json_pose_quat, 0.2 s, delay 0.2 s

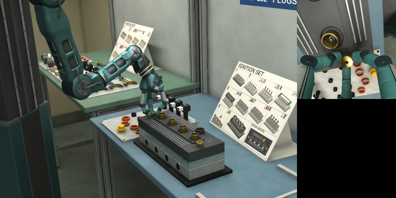R 298 297 123, -1 -1 -100, -100 -8 1, 24, tips 0 -20 151, 18 10 151, -18 10 152. Base. Camera 910 -1139 715, -38 87 -33, 92 38 -6
{"arm": {"position": [0.298, 0.297, 0.123], "rotation": [0.004, 0.734, -0.679, 0.000], "gripper": 0.024, "thumb": [0.000, -0.020, 0.151], "index": [0.018, 0.010, 0.151], "middle": [-0.018, 0.010, 0.152]}, "base": [0.000, 0.000, 0.000]}

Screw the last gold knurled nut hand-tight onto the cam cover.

{"arm": {"position": [0.299, 0.297, 0.123], "rotation": [0.000, 0.905, -0.425, 0.001], "gripper": 0.007, "thumb": [0.000, -0.013, 0.149], "index": [0.008, 0.004, 0.147], "middle": [-0.007, 0.005, 0.147]}}
